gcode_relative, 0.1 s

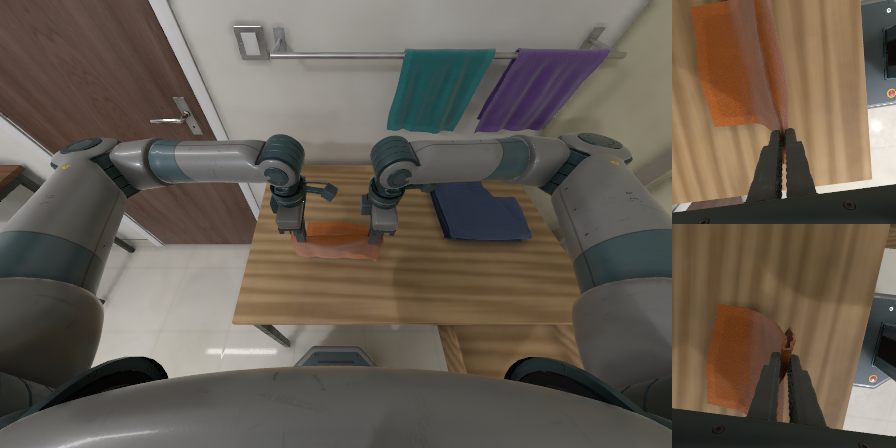R 448 -99 970, 4 0 -100, -100 2 -4, 11. L 453 94 969, 4 0 -100, -100 2 -4, 6. Base. Head 0 54. Camera 129 0 1483, 58 0 -82, 0 -100 0

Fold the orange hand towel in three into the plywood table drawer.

T1 G91 G1 X4.4 Y-0.4 Z13.7 A0.0 B-0.3 C0.0 S7.3
T2 G91 G1 X3.9 Y-0.1 Z13.2 A0.0 B-0.3 C0.2 S7.1
